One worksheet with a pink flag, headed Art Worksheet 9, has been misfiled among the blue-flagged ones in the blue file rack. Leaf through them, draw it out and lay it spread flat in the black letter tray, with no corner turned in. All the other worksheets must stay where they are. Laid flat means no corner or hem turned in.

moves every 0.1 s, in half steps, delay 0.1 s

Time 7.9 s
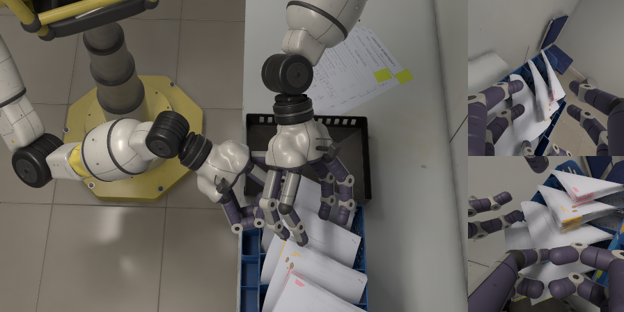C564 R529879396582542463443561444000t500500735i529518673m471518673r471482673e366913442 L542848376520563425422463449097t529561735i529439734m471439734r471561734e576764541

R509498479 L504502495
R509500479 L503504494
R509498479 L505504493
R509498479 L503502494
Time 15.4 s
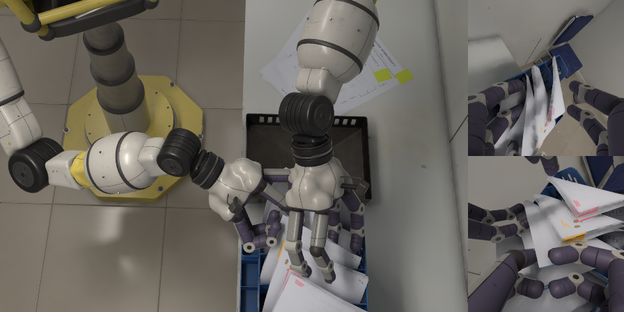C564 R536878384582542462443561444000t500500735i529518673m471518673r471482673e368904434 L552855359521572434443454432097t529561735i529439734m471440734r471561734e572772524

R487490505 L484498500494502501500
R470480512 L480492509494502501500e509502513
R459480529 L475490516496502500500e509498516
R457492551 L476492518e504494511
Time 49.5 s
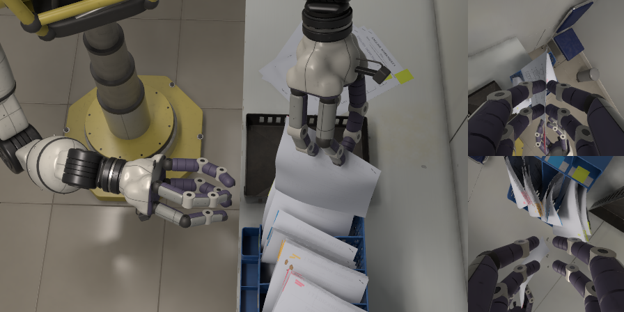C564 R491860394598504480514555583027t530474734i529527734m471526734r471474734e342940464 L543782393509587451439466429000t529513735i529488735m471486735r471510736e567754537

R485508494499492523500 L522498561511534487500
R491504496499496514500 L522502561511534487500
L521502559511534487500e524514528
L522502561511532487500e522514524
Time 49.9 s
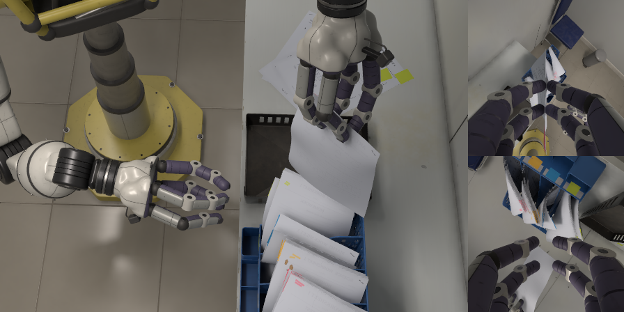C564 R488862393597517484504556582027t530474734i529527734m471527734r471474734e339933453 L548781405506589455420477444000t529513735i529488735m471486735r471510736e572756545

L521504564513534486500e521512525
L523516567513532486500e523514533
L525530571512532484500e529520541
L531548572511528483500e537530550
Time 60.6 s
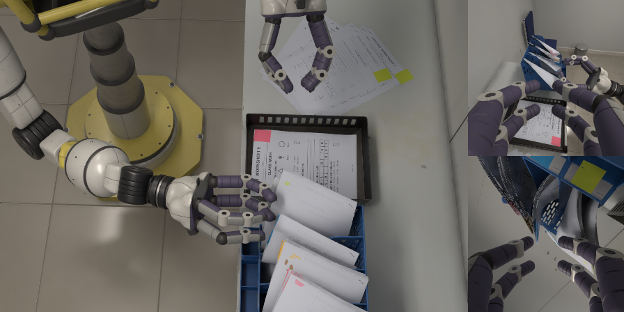C564 R515874389594484471533551579051t530462734i529539734m471538735r471462734e352942477 L534831456508562422400500490025t530525735i529475735m471475735r471526734e602806610

hold
R502500499
R511500496
R521498493
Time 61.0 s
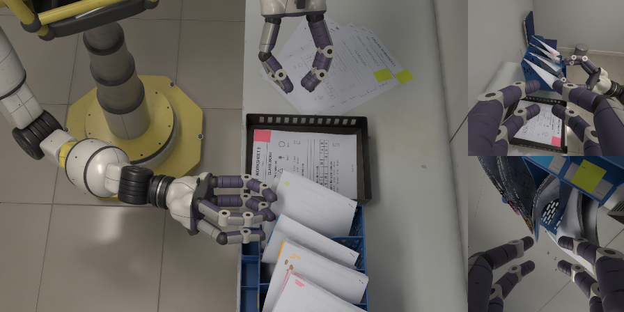C564 R515874389594484471533551579051t530462734i529539734m471538735r471462734e352942477 L534831456508562422400500490025t530525735i529475735m471475735r471526734e602806610

R526496493
R523494492
R518496492
R518496490
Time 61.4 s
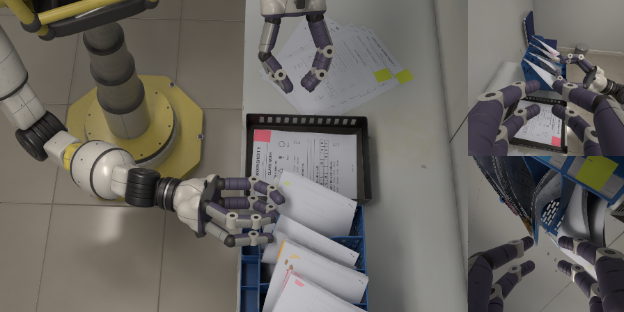C564 R520874388594484471533551579051t530462734i529539734m471538735r471462734e355940474 L534831456508562422400500490025t530525735i529475735m471475735r471526734e602806610

R515498490
R510496490
hold
R502500499
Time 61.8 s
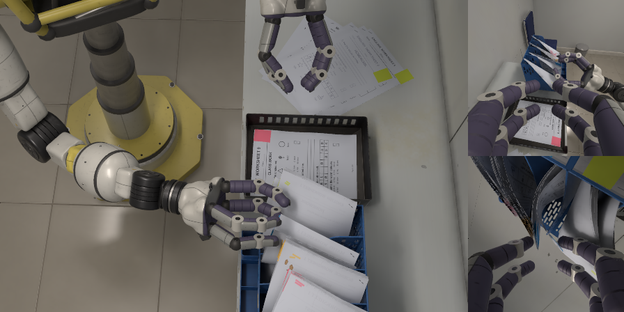C564 R523873385594484471533551579051t530462734i529539734m471538735r471462734e358938472 L534831456508562422400500490025t530525735i529475735m471475735r471526734e602806610

hold
hold
Rt500504500i500496500m500495500r500505500
R501498497
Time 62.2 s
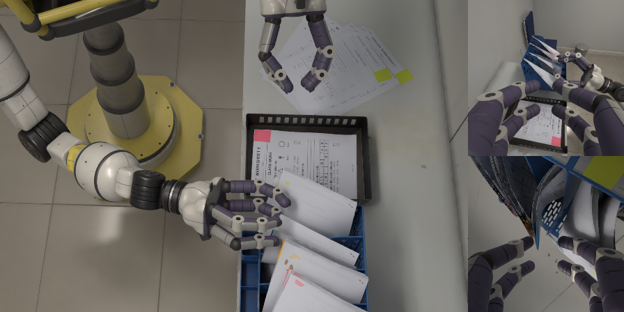C564 R523873385594484471533551579051t530462734i529538734m471538735r471462734e358938473 L534831456508562422400500490025t530525735i529475735m471475735r471526734e602806610

Rt500504500i500496500m500495500r500505500
Rt500504500i500496500m500495500r500505500
Rt500504500i500496500m500495500r500505500
Rt500504500i500496500m500495500r500505500
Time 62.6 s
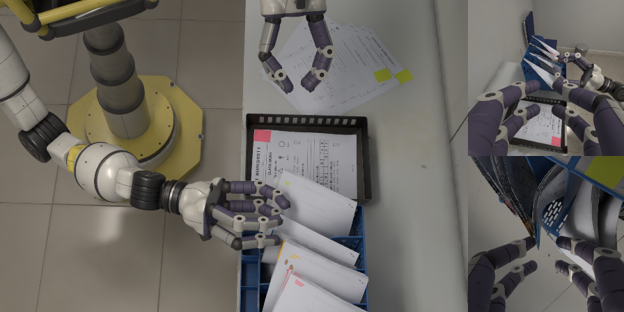C564 R523873385594484471533551579040t530468734i529533734m471532735r471468734e358938472 L534831456508562422400500490025t530525735i529475735m471475735r471526734e602806610

Rt500504500i500496500m500495500r500505500
Rt500504500i500496500m500495500r500505500
Rt500504500i500496500m500495500r500505500
Rt500504500i500496500m500495500r500505500
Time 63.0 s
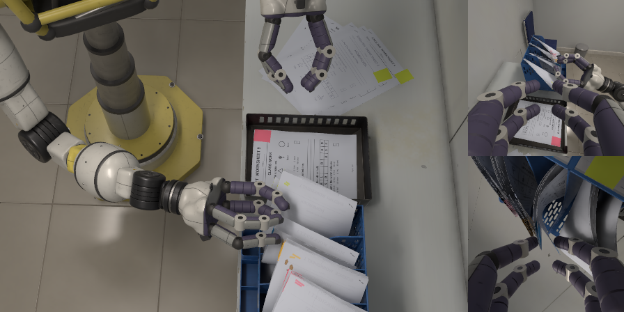C564 R523873385594484471533551579030t530473734i529528734m471526735r471474734e358938472 L534831456508562422400500490025t530525735i529475735m471475735r471526734e602806610

Rt500504500i500496500m500495500r500505500
Rt500504500i500496500m500495500r500505500
Rt500504500i500496500m500495500r500505500
Rt500504500i500496500m500495500r500505500
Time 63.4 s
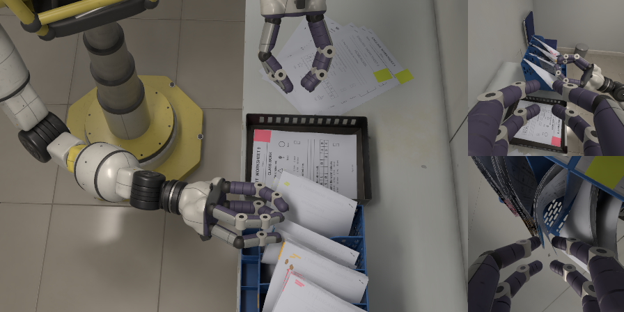C564 R523873385594484471533551579020t530478734i529524734m471520735r471480735e358938472 L534831456508562422400500490025t530525735i529475735m471475735r471526734e602806610

Rt500504500i500496500m500495500r500505500
Rt500504500i500496500m500495500r500505500
Rt500504500i500496500m500495500r500505500
Rt500504500i500496500m500495500r500505500
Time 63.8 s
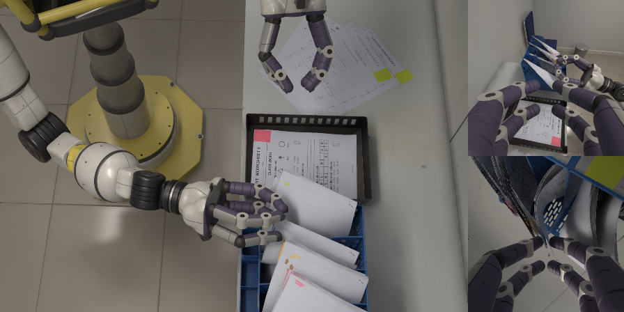C564 R523873385594484471533551579010t530483734i529519734m471514735r471486735e358938472 L534831456508562422400500490025t530525735i529475735m471475735r471526734e602806610

Rt500504501i500496501m500495500r500505500
Rt500504501i500496501m500494500r500505500
Rt500504500i500495500m500494499r500506499
Rt500506499i500493499m500494499r500507499
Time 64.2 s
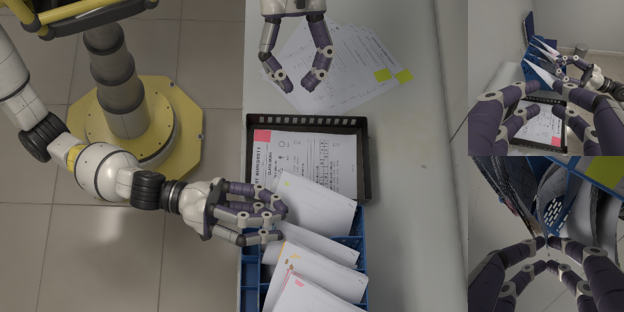C564 R523873385594484471533551579002t530488735i529515735m471511736r471489736e358938472 L534831456508562422400500490025t530525735i529475735m471475735r471526734e602806610

Rt500507499i500493499
Rt500503499i500495498m500494498r500505498
Rt500508496i500488495m500487494r500512494
Rt500513494i500481492m500479491r500520491
Rt500517493i500476490m500475489r500524489
Rm500475489r500524489
R499496503
R495484507
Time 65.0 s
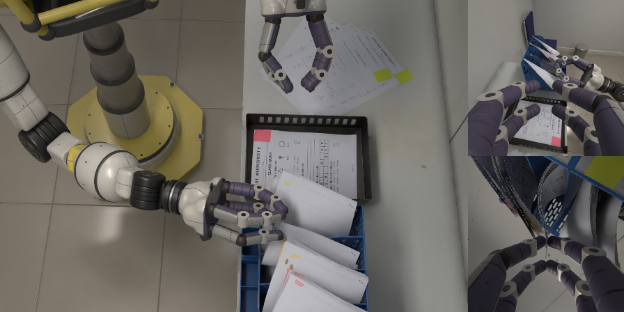C564 R523873385594484471533551579000t530489736i529515736m471510736r471490736e358938472 L534831456508562422400500490025t530525735i529475735m471475735r471526734e602806610

R492468511502498499500
R490456515
R489446517503498501500e520496507
R487440518503498501500e523494505
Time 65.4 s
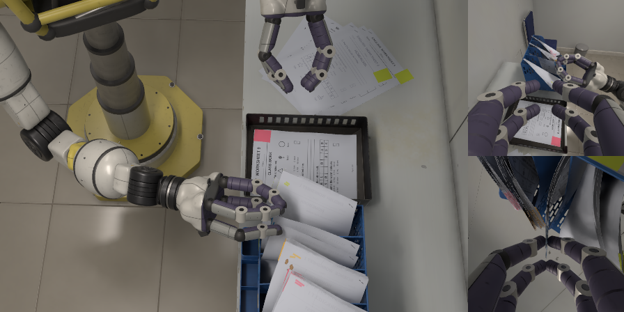C564 R522867387594484471533550580000t530489736i529515736m471509736r471490736e360938474 L534831456508562422400500490025t530525735i529475735m471475735r471526734e602806610

R488434516504498498500e526490502
R492436514504498498500e519488494
R492436514504498498500e505484472
R492440511502498499500e498482463
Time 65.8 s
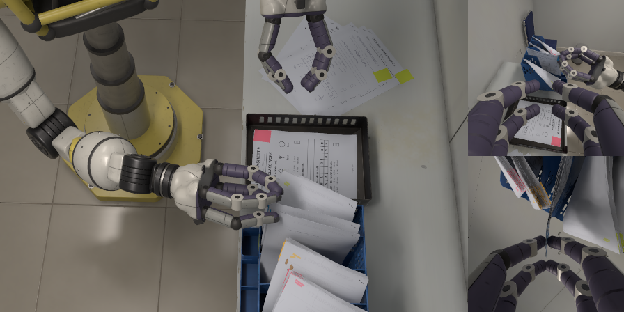C564 R520856390595484472532548582000t530489736i529515736m471509736r471490736e365936474 L534831456508562422400500490025t530525735i529475735m471475735r471526734e602806610

R494454506
R498478501
R500494500499498498500
hold
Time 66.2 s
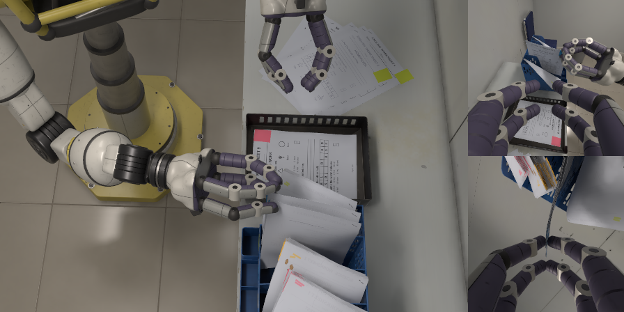C564 R518845392595485473531547583000t530489736i529515736m471509736r471490736e366933470 L534831456508562422400500490025t530525735i529475735m471475735r471526734e602806610

hold
hold
hold
R503508519491502500500
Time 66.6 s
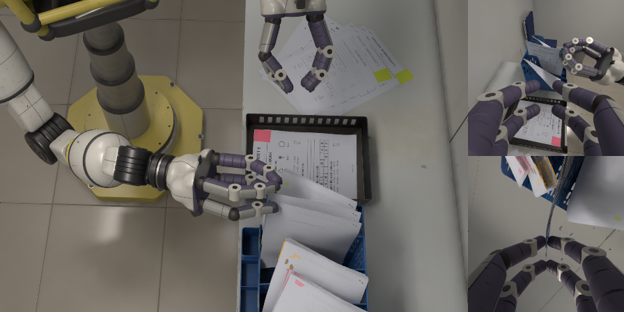C564 R518845392595484474531547583000t530489736i529515736m471509736r471490736e365933469 L534831456508562422400500490025t530525735i529475735m471475735r471526734e602806610

R509516536482506501500
R513526552476508502500
R515528556473508501500
R516536558470508500500
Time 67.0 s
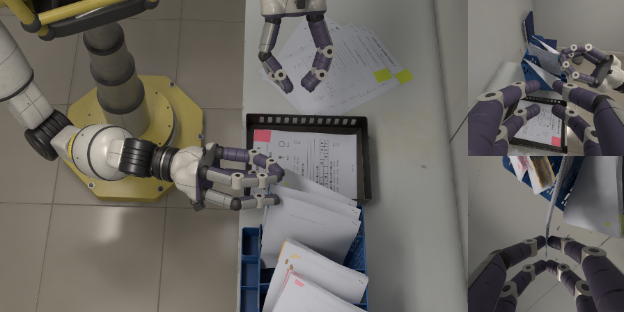C564 R520849400594482472533558574000t530489736i529515736m471509736r471490736e363936473 L534831456508562422400500490025t530525735i529475735m471475735r471526734e602806610

R516538553470508500500
R514538550471508502500e472520520
R511536544473506501500
R508530535478504501500
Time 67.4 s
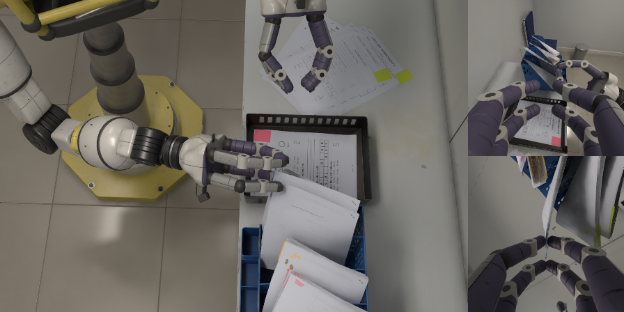C564 R523856410592476470537572558000t530489736i529515736m471509736r471490736e359941481 L534831456508562422400500490025t530525735i529475735m471475735r471526734e602806610

R508528527482502501500e484512513
R504512516491502500500e495506512
R502506508e496502502
R500498500500498500500e497498495
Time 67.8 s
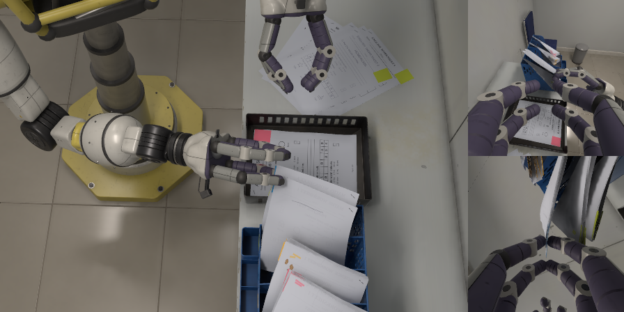C564 R524860415591473470539578549000t531489736i529515736m471509736r471490736e356944485 L534831456508562422400500490025t530525735i529475735m471475735r471526734e602806610

Re498498492
R500500500
L500500500
hold
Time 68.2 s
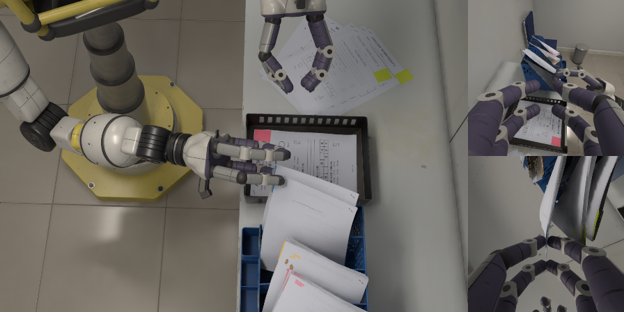C564 R524860415592473471538578550000t530489736i529515736m471509736r471490736e356944484 L534831456508562422400500490025t530525735i529475735m471475735r471526734e602806610

hold
hold
hold
hold
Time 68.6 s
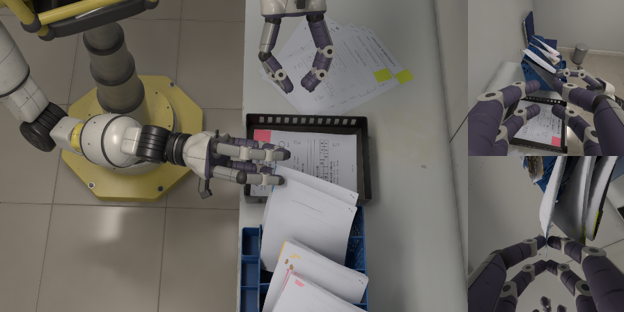C564 R524860415592473471538578550000t531489736i529515736m471509736r471490736e356944484 L534831456508562422400500490025t530525735i529475735m471475735r471526734e602806610

hold
hold
hold
hold
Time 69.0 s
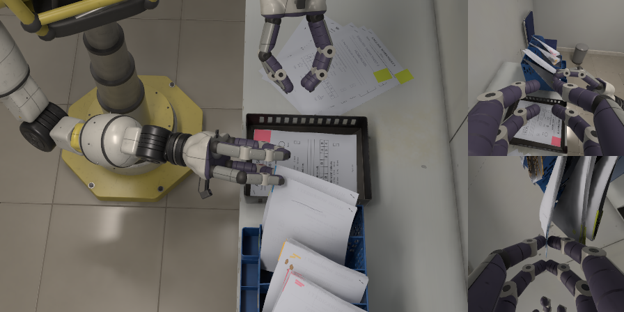C564 R524860415592473471538578550000t531489736i529515736m471509736r471490736e356944484 L534831456508562422400500490025t530525735i529475735m471475735r471526734e602806610

R500510491502500499500
R499520482503500496500
R500526475502500495500e488502491
R499522473499500494500
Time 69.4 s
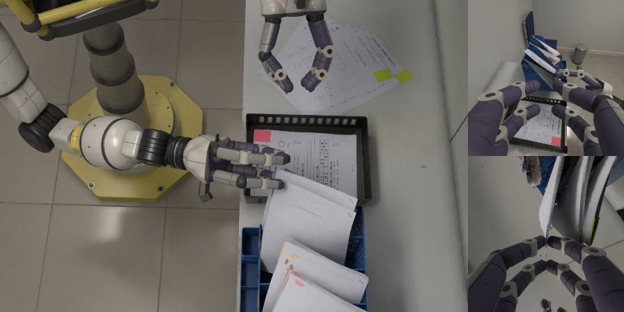C564 R524863413591472470540577551000t530489736i529515736m471509736r471490736e355944483 L534831456508562422400500490025t530525735i529475735m471475735r471526734e602806610

R500520475495504498500
R501518477490506503500
R504512482490506508500
R504508482494506506500
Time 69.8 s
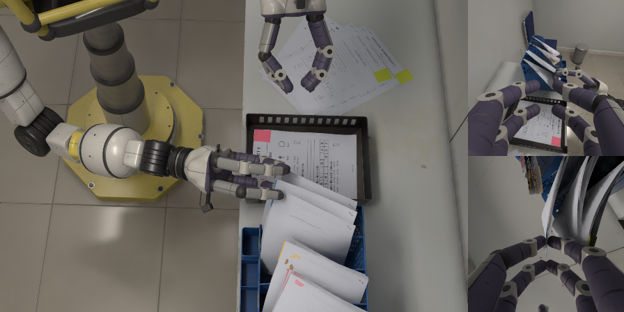C564 R524867408591471469541579546000t530489736i529515736m471509736r471490736e353944480 L534831456508562422400500490025t530525735i529475735m471475735r471526734e602806610

R503504489497504504500
hold
R500500500
R500500500
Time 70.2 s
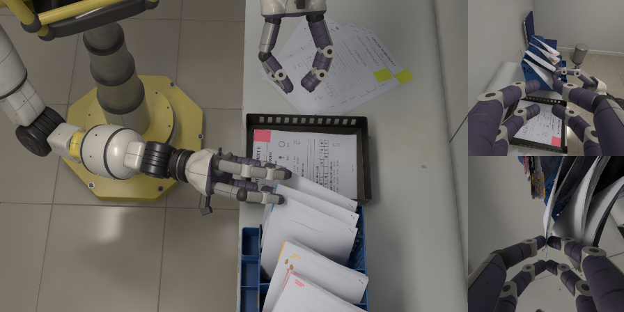C564 R525868406591472468540581544000t531489736i529515736m471509736r471490736e354943480 L534831456508562422400500490025t530525735i529475735m471475735r471526734e602806610

hold
hold
hold
hold
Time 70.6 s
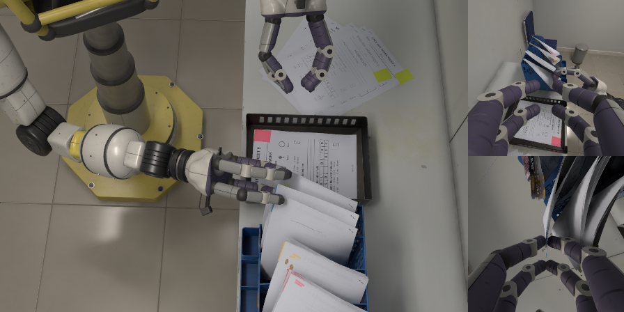C564 R525868406590472468540580544000t531489736i529515736m471509736r471490736e354943480 L534831456508562422400500490025t530525735i529475735m471475735r471526734e602806610

hold
hold
hold
hold
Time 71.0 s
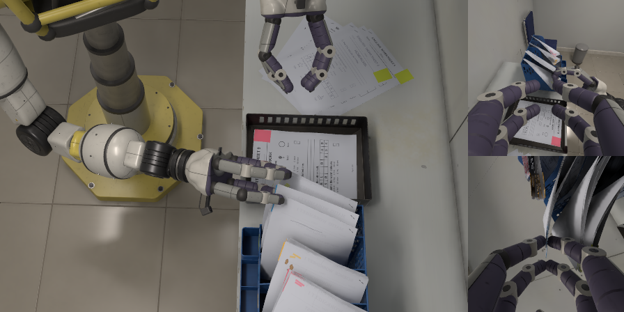C564 R525868406590472468540580544000t531489736i529515736m471509736r471490736e354943480 L534831456508562422400500490025t530525735i529475735m471475735r471526734e602806610

hold
hold
hold
hold
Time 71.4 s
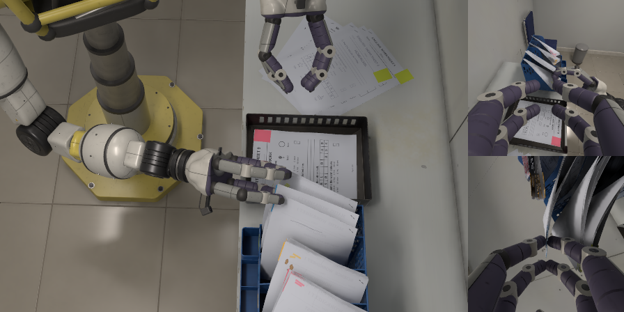C564 R525868406590472468540580544000t531489736i529515736m471509736r471490736e354943480 L534831456508562422400500490025t530525735i529475735m471475735r471526734e602806610

R499496498501500502500
R498494496505498504500t499512494i500481491m500482491r500518491
R500490496507496508500t499499497i500495496m500498496r500502496
R499488494510496510500t499488498i500508498m500513498r500487498
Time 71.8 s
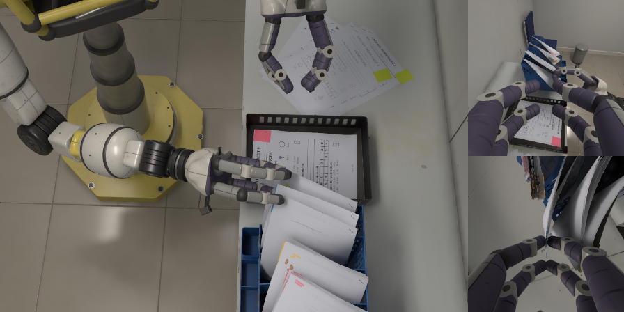C564 R525867406591475468538580546000t530489736i529515736m471510736r471490736e355943481 L534831456508562422400500490025t530525735i529475735m471475735r471526734e602806610

R498486492514496513500t499485499i500512499m500516499r500484499
R501486493515494515500t500486501i500514501
R501488490516494516500t500494501i500507501
R500490488518494515500t500499500
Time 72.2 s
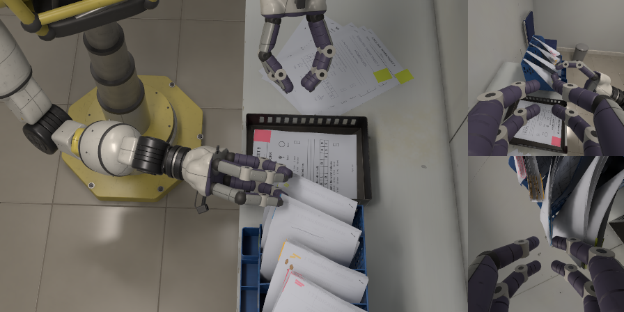C564 R525865404594484470530579553025t529474734i529525734m471523734r471476734e360941481 L534831456508562422400500490025t530525735i529475735m471475735r471526734e602806610

R502488492516494516500t500501500m500501500
R503488489515494515500e524476469
Rt500501500
hold
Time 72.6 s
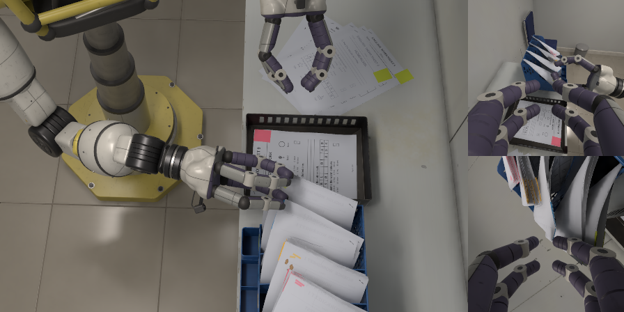C564 R525863402596499473518574564028t530473735i529527735m471526735r471474734e365937476 L534831456508562422400500490025t530525735i529475735m471475735r471526734e602806610

hold
R500500500500500500500
R500500500
hold
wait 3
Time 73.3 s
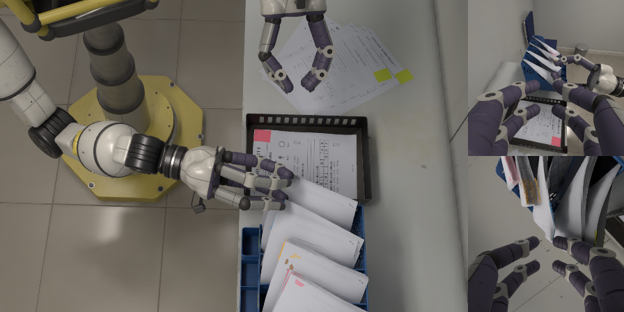C564 R525864402596500474518574565028t530474735i529527735m471526735r471474734e366936475 L534831456508562422400500490025t530525735i529475735m471475735r471526734e602806610

R494500501
R488502502
R482504501
R479504500
R475504500
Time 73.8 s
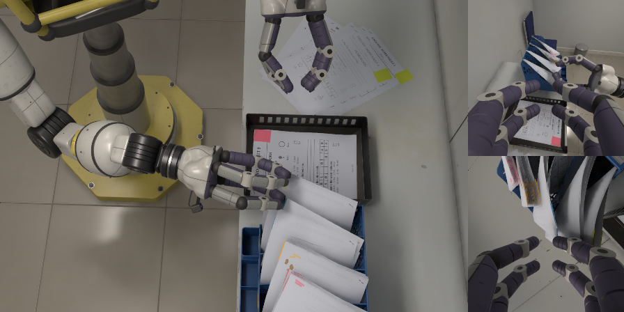C564 R523864402596500473518574565028t530474735i529527735m471526735r471474734e364937476 L534831456508562422400500490025t530525735i529475735m471475735r471526734e602806610

R470502500
R463498500501498502500
R457496496500496504500
R446492489499492510500
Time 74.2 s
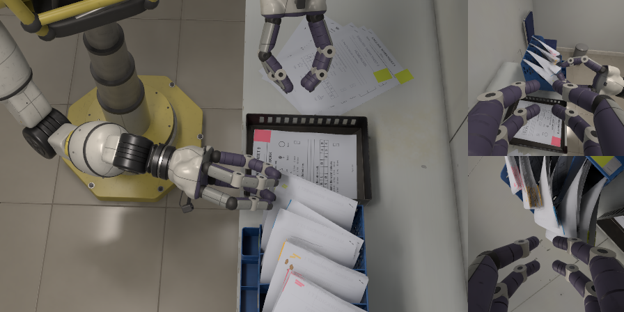C564 R517864403596500474518574565028t530474735i529527735m471526735r471474734e360939476 L534831456508562422400500490025t530525735i529475735m471475735r471526734e602806610

R436488483499488514500
R429482475499486519500
R427482467500484521500
R428482457500482521500
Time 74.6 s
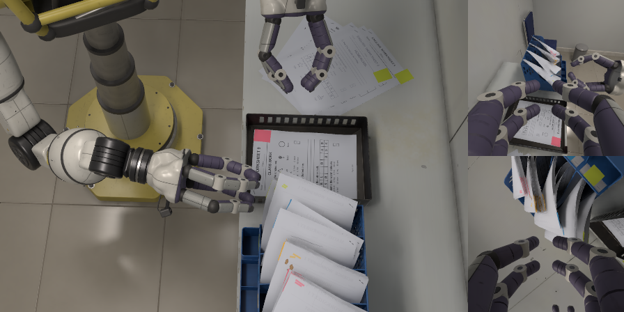C564 R504863400597509479507576565027t530474735i529527735m471526735r471474734e351937464 L534831456508561422400500490025t530525735i529475735m471475735r471526734e602806610

R429482446498478522500
R434482438496478523500
R442482436497480520500
R455486443498484517500
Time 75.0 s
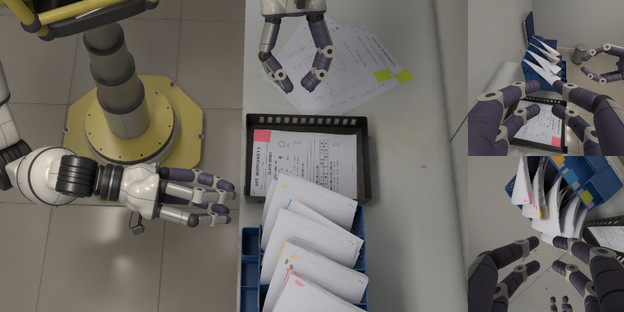C564 R490860391597522492488576564027t530474735i529527735m471526735r471474734e339926443 L534831456508561422400500490025t530525735i529475735m471475735r471526734e602806610

R468490451501488513500
R481492465500492509500
R488494479499496507500
R495498491
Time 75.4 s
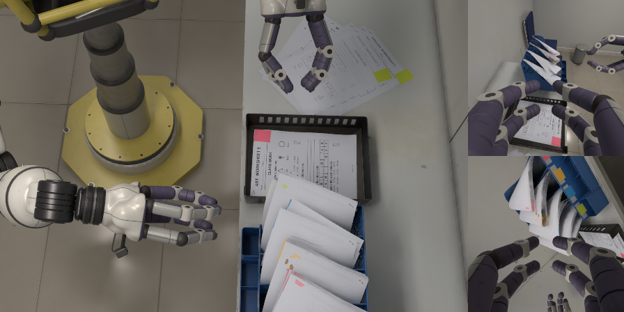C564 R482858381595531501475575562027t530474735i529527735m471526735r471474734e335915430 L534831456508562422400500490025t530525735i529475735m471475735r471526734e602806610

hold
R500500500
hold
hold
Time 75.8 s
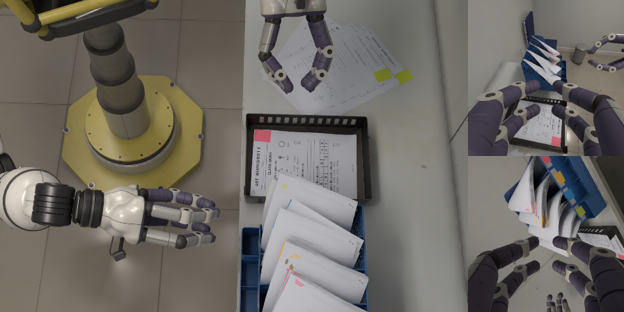C564 R482858380594533501474574561027t530474735i529527735m471526735r471474734e334913428 L534831456508562422400500490025t530525735i529475735m471475735r471526734e602806610

hold
hold
hold
hold
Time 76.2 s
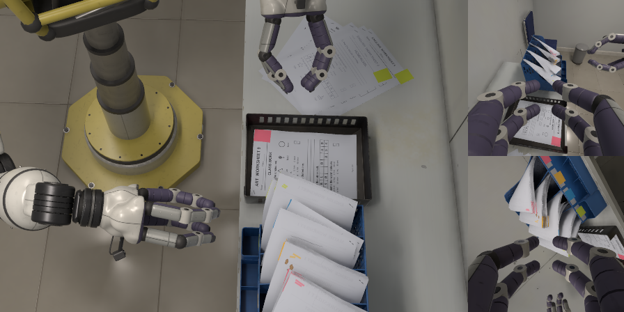C564 R482857380595533501474574561027t530474735i529527735m471526735r471474734e334913428 L534831456508562422400500490025t530525735i529475735m471475735r471526734e602806610

hold
hold
hold
hold
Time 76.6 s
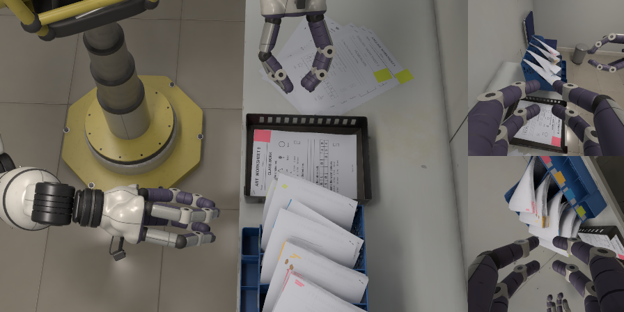C564 R482857380595533501474574561027t530474735i529527735m471526735r471474734e334913428 L534831456508562422400500490025t530525735i529475735m471475735r471526734e602806610

done
